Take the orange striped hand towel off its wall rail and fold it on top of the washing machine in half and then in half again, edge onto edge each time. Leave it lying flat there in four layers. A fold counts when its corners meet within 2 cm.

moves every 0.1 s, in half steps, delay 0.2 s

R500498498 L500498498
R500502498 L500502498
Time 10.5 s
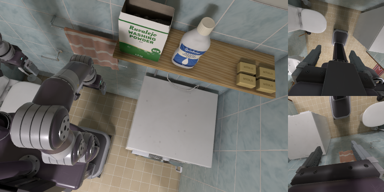C571 R461690319501600500402501521094e456592264 L386684336500600499598500479094e365592281

R500508498e500508500 L500508498e500508500
R500516500e500518500 L500516500e500518500
R500524500e500528498 L500524500e500528498
R500530498e500534498 L500532498e500534498
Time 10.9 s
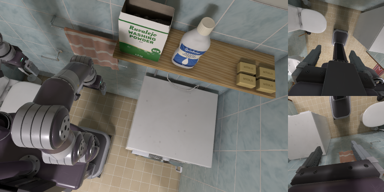C571 R461692319500600500402501521094e456594264 L386687336500600499598500479094e365594281

R500538498e500538500 L500538498e500538500
R500546498e501542504 L500546498e501540504
R500550500e499542506 L500550500e501542506
R500548500e501542504 L500548500e501542504
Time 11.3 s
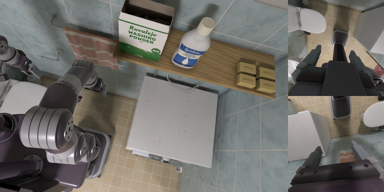C571 R461701319500600500402501521094e456602264 L386695336500600499598500479094e365602282

R500542498e500542500 L500540498e500542500
R500538498e500540498 L500538498e500542498
R500538498e500542500 L500540498e500542498
R500542498e500542500 L500542498e500542500
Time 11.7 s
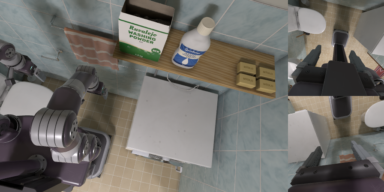C571 R461712319500600500402500521094e456611265 L386706336500600499598500479094e365611282

R500540498e500542498 L500538498e500542498
R500540498e500542498 L500540498e500542498
R500538500e500542498 L500538498e500542498
R500540500e500542500 L500540498e500542500
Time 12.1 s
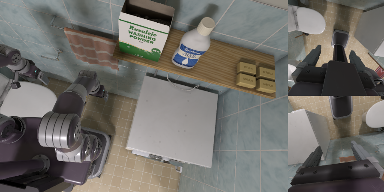C571 R461720319500600500402500521094e456621265 L386714336500600499598500479094e365620282

R500540498e500542500 L500540500e500542500
R500542498e500542500 L500542500e500542502
R500540498e500542500 L500540498e500542500
R500542500e500542500 L500542498e500542500
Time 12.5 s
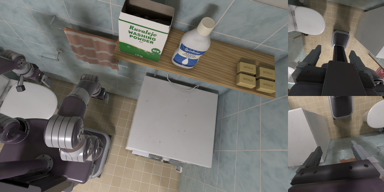C571 R461730319500600500402501521094e456630265 L386724336500600499598500479094e365629282

R500542498e500542502 L500542498e500542500
R500540498e500540500 L500540498e500542500
R500540498e500542500 L500540500e500540500
R500540500e500542500 L500540500e500542500
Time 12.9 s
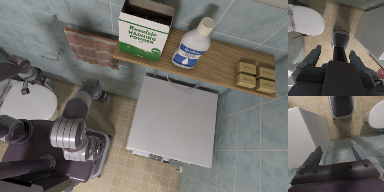C571 R461739319500600500402501521094e456639265 L386734336500600499598500479094e365638282

R500538500e500542498 L500540498e500542498
R500542498e500542500 L500540498e500542500
R500540498e500542500 L500538498e500542500
R500538498e500542498 L500538498e500542498
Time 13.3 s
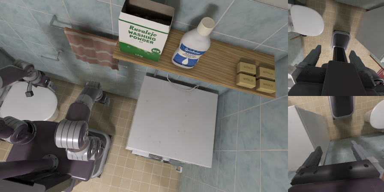C571 R461747319500600500402501521094e456648265 L386742336500600499598500479094e365647282

R500540500e500542500 L500542500e500542500
R500542500e500542500 L500542500e500542502
R500540498e500542498 L500540498e500542500
R500534498e499540494 L500534498e499542496
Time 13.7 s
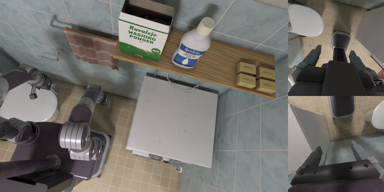C571 R461756319500600500402501521094e456657265 L386751336500600499598500479094e365656282

R500526498e500538492 L500526498e496540493
R500518498e499528494 L500518498e499528496
R500510500e500514498 L500510500e500514500
hold
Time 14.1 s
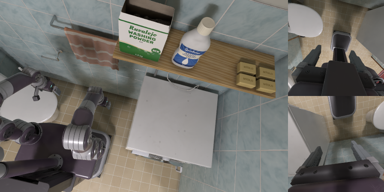C571 R461762319500600500402501521094e456665263 L386757336500600499598500479094e365664281

hold
hold
hold
R501504506504496499500 L499502506504506499500
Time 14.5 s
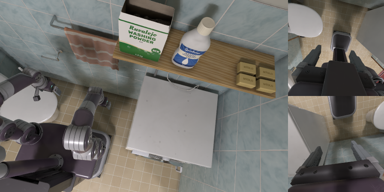C571 R461763319500600500402501521094e456665264 L386757336500600499598500479094e365665281

R504508516510490498500 L502506516510514498500
R505516530520482497500 L503512530518526496500
R508522541528476496500 L502516543526538496495
R510526553533470492500 L503520555533546499500
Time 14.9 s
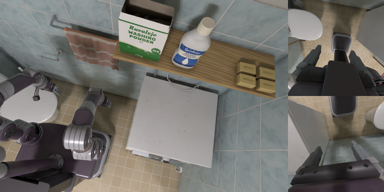C571 R462765323501600507401500514094e456666264 L387759340502600506595500468094e365665282

R513528563538464487500 L503522565539552499500
R513530565541464484500 L504522569542554503497
R513528565541464482500 L502520569543554508495
R513528563540466478500 L501520567544552512500
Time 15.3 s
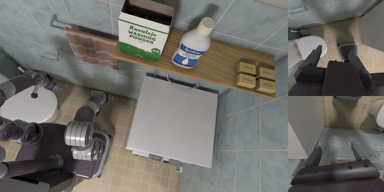C571 R464772337504593537401510487094e456667269 L388764355510594533574515434084e366666285

R513528565540468476500 L503520565545550516500
R515526562539470474500 L503518565546548520500
R515524562541472472500 L501518566548546522495
R514524560540474468500 L499518566550542527500
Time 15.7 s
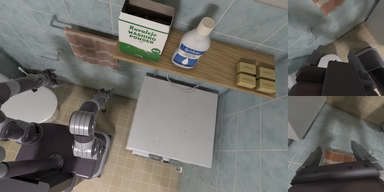C571 R467778350507580559409529471094e458671281 L388768368515583554546542422084e368668293

R512524559537476467500 L499516564549538532500
R511524557537478467500 L500516562547538534500
R510522553537480465500 L502516559547538534495
R511520545535484465500 L502514551543540535500
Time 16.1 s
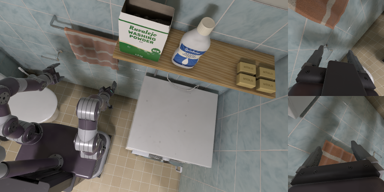C571 R470784364511556582427561468094e461683298 L389773384519562576505577436074e370674307

R509518539532488470500 L504512542539542536500
R507514529530494472500 L504512534533546535500
R505510521529498475500 L506512527529552534496
R504510516528500477500 L505510523526554533500
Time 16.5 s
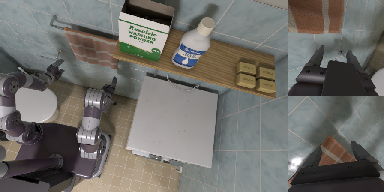C571 R472787372513536592443579478094e462698311 L390776392529548582471587459074e369683320

R504510516526500478500 L505510521528554530500
R504510516525502476500 L505510521530554530500
R505510513525502476500 L507510521532554530496
R503508514525504476500 L507510521534554529500
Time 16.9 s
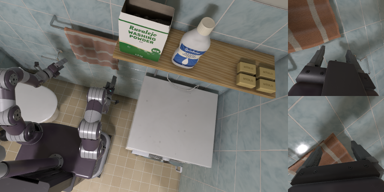C571 R472790376518514597458591494094e462713319 L391778398551542575441581495070e362690328

R505508513525506476500 L507510519535552527497
R503510514525506476500 L505510519537552524500
R505510511525508476500 L504512518538552522500
R505510511525508476500 L504512518539550519500
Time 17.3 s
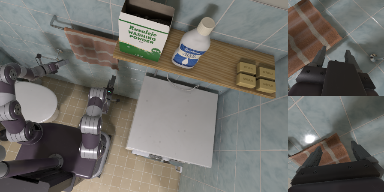C571 R473792380522492597476596513094e460728324 L393781403571536561433563540063e355698336

R505510511523510476500 L504510518543550517496
R505510511523512474500e492572475 L506510517544550512500e489534523
R505510511523512474500 L504510518544548510497
R504508509522512478500e497568478 L504510516541544507500e489540523
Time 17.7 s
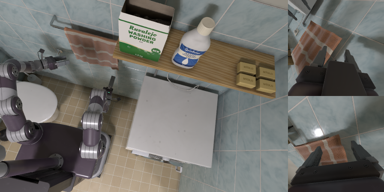C571 R474795383526471592496595531094e459744324 L394783407586531541450536579059e351709344

R504508507518510481500 L503508512534538506500
R503504503511508487500 L502506508525526502500
R502502501506504492500 L501502506516516500500
Re501516487 Le501524498
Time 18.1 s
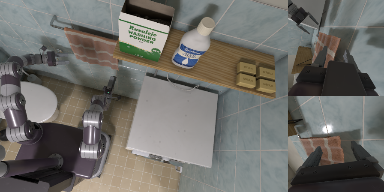C571 R475796385527455585512589543094e458756321 L394786410594527523473512596056e348720350

R501500498
R501498498500500500500
L501498498500500500500
L504500499
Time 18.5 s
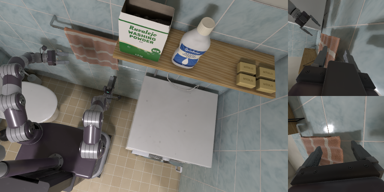C571 R475796385527453584514588545094e458757320 L394786410594526521477509597056e348723349

R504492507502500500500e502504489 L513502501
R509482521504500499500e505506486 L525504502500500500497
R515472536508500498500e510506489 L543508508e511506504
R519462545510500498500e512504497 L559510513500500500497e534514513
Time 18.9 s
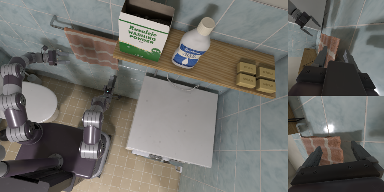C571 R476794389526451583515587547094e459758318 L398787411594526520477509597053e350724350

R516456541510500498500 L562512512
R512452532509500496500 L556512511500498500492
R508452515507500496500 L545508508
R501458498506500499497 L534506506502500500476
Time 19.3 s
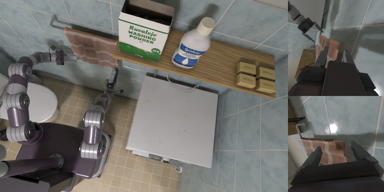C571 R479786397525445580517583552094e461757319 L409790414594526520477509597042e357727352

R496472482 L521502501
R494486475502500500492 L508500500500500500491
R495494470 L502498500500498500491
R496498474500500500475 L501498498500498500495
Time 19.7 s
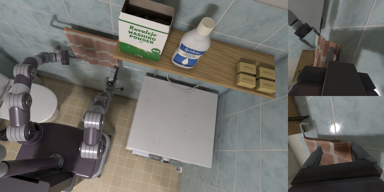C571 R479780394525443578517582554083e461752318 L414791416595526520477509597008e360729353

R496502482e497506488
R497506488500500500476e497514486 Le500504502
R500506492e500514490 Le501504504
R500506492502500500476e500514492 Le501502504
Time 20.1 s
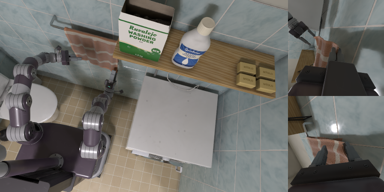C571 R478781391525443578517582554034e460752316 L414791416594526521476509597007e360729353

R500506492e498512492
R498506492500500500495e498510492
R499504494500500500495e498510492 Le500504502
Re500508492
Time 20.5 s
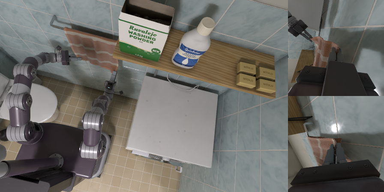C571 R477783389525443578517582554006e460755314 L414791415594526521476509597007e360728353

R501500498
hold
hold
hold
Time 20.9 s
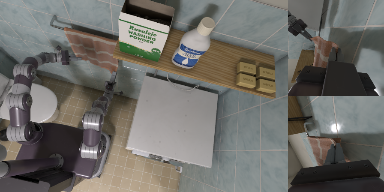C571 R478783389525443578517582555006e460756313 L414791416594526521476509597007e360728353

hold
hold
hold
hold
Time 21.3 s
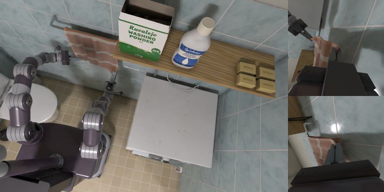C571 R478783389525443578517582555006e460756313 L414791415594526521476509597007e360728353

R501496496 L501496496
hold
hold
hold
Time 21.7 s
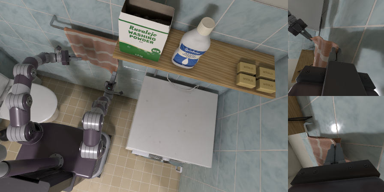C571 R478783389525443578517582555006e460755313 L414790415594526521476509597007e360728353

R500498498
hold
hold
hold
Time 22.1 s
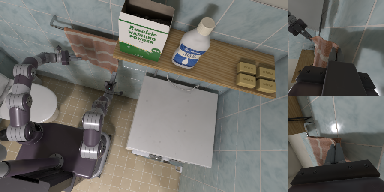C571 R478783389525443578517582555006e460755313 L414791415594526521476509597007e360728353

hold
hold
hold
hold
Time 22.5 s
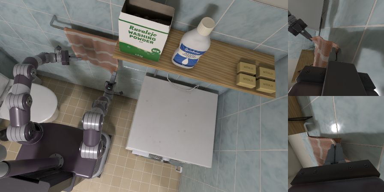C571 R478783389525443578517582555006e460755313 L414791415594526521476509597007e360728353

hold
hold
hold
hold
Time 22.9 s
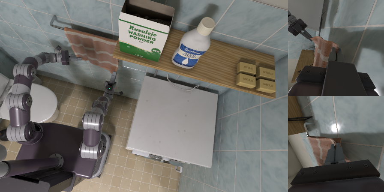C571 R478783389525443578517582555006e460755313 L414790415594526521476509597007e360728353

hold
hold
hold
R504490493 L504488491495500497500
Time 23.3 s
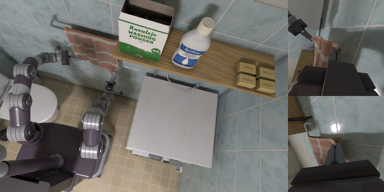C571 R478783389525443578517582555006e460755313 L414790415594526521476509597007e360728353

R509478486498502500500 L508474482488498494500
R515460476496502501500 L515456468479496489500
R521446468495504503500 L520438454471494482500
R528432463495506503500 L526422443462492476500
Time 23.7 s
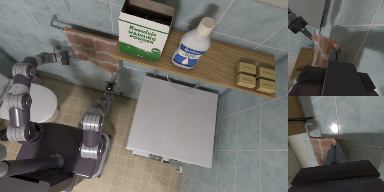C571 R480777386526445579517584552006e461749311 L416784411595522521475521594007e361723351

R533422457495506503500e514408472 L531412437454494472500e509462486
R538420450493506504500 L536410434454496472500
R543422447492506502500e522402472 L540412433455496476500e511462475
R550422443494506501500 L546414432458500477500
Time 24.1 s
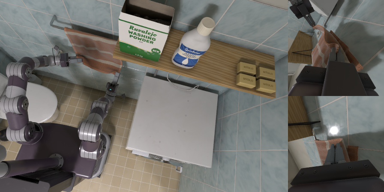C571 R486764377530450581517587547006e464730304 L422768400597511521477551583007e364708344

R554422440495506503500 L550416433460502477500
R557424437493508504500 L551420430462504478500
R559424435493508504500 L552418432462508478500
R559424435495508503500 L552420432462508478500
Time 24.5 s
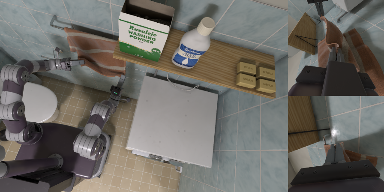C571 R497748365535456583517590541006e468710293 L432751385598500519487576563007e370695333

R557426437495506503500 L550420433462508480500
R559424437493506504500 L550420433462510480500
R559424435493508504500 L550422433462510480500
R559424435495508503490 L552422434463512482500
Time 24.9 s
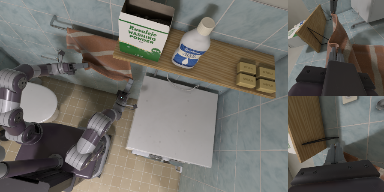C571 R511730349540462584517593534005e470694277 L445732370598489515505593536006e375685322

R559424435497508503500 L550422435465514483500
R559422435499508502500 L552420432466516485500
R558422433500508500500 L551422430466518485500
R556424433500508500500 L551422430466518487500
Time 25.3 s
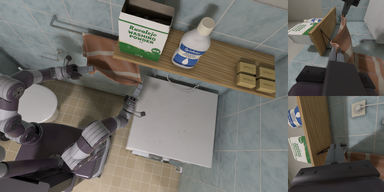C571 R524714335545466582516594530005e468678266 L457715356598481509518598509006e378677309

R557424435500510500500 L552422432465520490500
R557424435502510500500 L550422433467520491500
R558424433502510500500 L550422433467522491500
R558422433502508500500 L552424432466522494500
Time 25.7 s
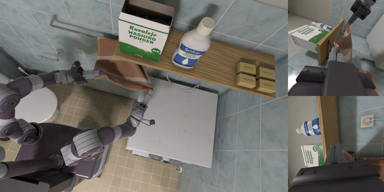C571 R535700323549466580518594529005e462671258 L467701343597476502524596484006e379672299

R557422435500508500500 L552422434466522494500
R557424435500510500500 L550422435466522494500
R554424434502510500500 L550422433466524494500
R554424434502508500500 L550426433467524498500
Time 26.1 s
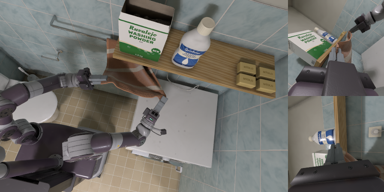C571 R548684309554467577519594527005e458668256 L479684329595470493524586456006e379669291

R554426434502508500500 L550426431467526500500
R553426430504508499500 L549426429467528500500
R550426431503508497500 L547426427466530502500
R549426429503508497500 L547428427466530506500
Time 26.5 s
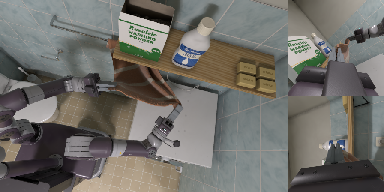C571 R561667293558466574521594527005e461667255 L492666312592465482512569429006e381668288

R549428429503506497500 L547430427466530506500
R546432432503506497500 L543434430468530505500
R541440437503506497500 L538440434471528507500
R532450443503506497500 L527450440475526508500
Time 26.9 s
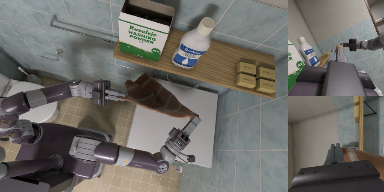C571 R571654279560464571523593527005e469667252 L501653298589463472494552415006e386668287

R521460450 L519462448479522507500
R513470458502504500500 L513474460483516506500
R509480467 L509482467487512505500
R505488478 L503488479492510502500
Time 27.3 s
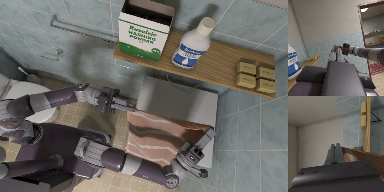C571 R577645268562463569525593527005e475668249 L507645286586463464477536410006e391670286

R501492487 L501492487496506501500
hold
hold
L496498501
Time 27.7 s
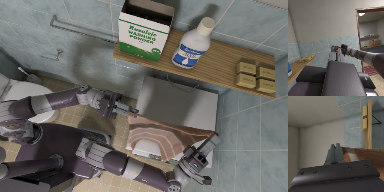C571 R578644264563463568525593528005e477668248 L508643282584463461473532409006e392670285

hold
R498498500
hold
R497498503 L497500503
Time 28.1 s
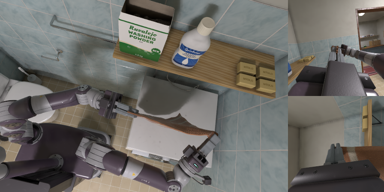C571 R578644264563463569525593528005e477668248 L508643282584463461473532409006e392670285

R495498503 L495500503
hold
hold
hold
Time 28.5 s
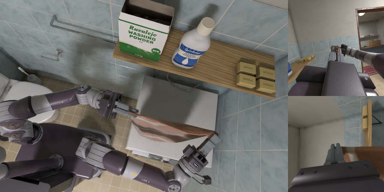C571 R578644265563463569525593528005e477668248 L507643283584463461473532409006e392670285

hold
hold
hold
hold
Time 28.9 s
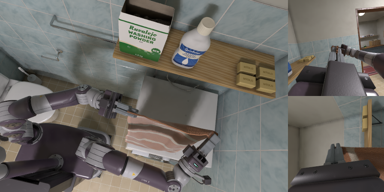C571 R578644265563463569525593528005e477668248 L507643283584463461473532409006e392670285

hold
hold
hold
hold
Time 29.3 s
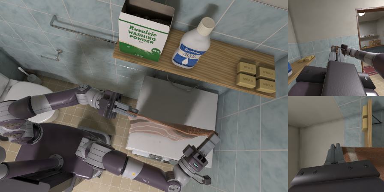C571 R578644265563463569525593528005e477668248 L507643283584463461473532409006e392670285

hold
hold
hold
hold
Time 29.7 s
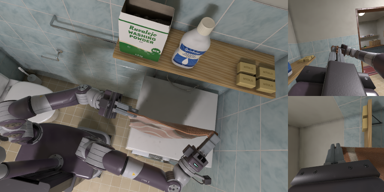C571 R578644265563463569525593528005e477668248 L507643283584463461473532409006e392670285

hold
hold
hold
hold
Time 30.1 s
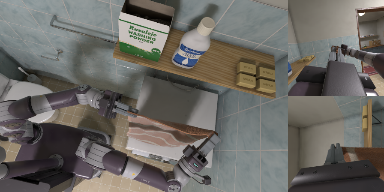C571 R578644265563463569525593528005e477668248 L507643283584463461473532409006e392670285

hold
hold
hold
hold
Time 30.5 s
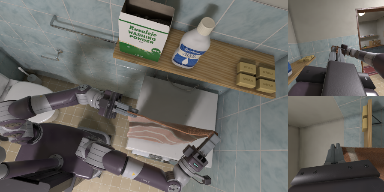C571 R578644265563463569525593528005e477668248 L507643283584463461473532409006e392670285

hold
hold
hold
hold
